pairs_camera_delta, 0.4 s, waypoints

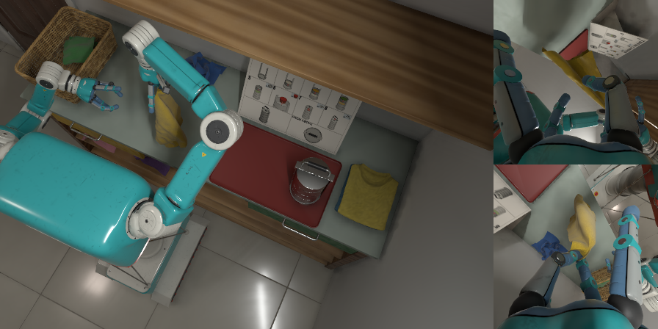R -252 -231 1096, 1 34 94, -96 -26 10, 0, tips 0 1 122, 83 0 119, 0 7 128, -76 0 122. L -442 -219 1262, 88 31 35, 19 -92 34, 30, tips 0 22 123, 96 0 108, 0 -22 123, -90 0 114. Base. Camera 1330, 0 -34 -94

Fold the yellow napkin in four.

R: position x=+1 y=+1 z=+0 rotation rx=-0.2 ry=-5.0 rz=-13.7 grip=+1 thumb thumb_x=+0 thumb_y=+24 thumb_z=-21 index index_x=+2 index_y=+0 index_z=-2 middle middle_x=+0 middle_y=-48 middle_z=-43 ring ring_x=+0 ring_y=+0 ring_z=+0 | L: position x=+2 y=-1 z=+0 rotation rx=-0.1 ry=+0.4 rz=+0.8 thumb thumb_x=+0 thumb_y=+1 thumb_z=+1 index index_x=+0 index_y=+0 index_z=+0 middle middle_x=+0 middle_y=-1 middle_z=+0 ring ring_x=-2 ring_y=+0 ring_z=-2 | base forward=+0 left=+0 turn_left=+0.0
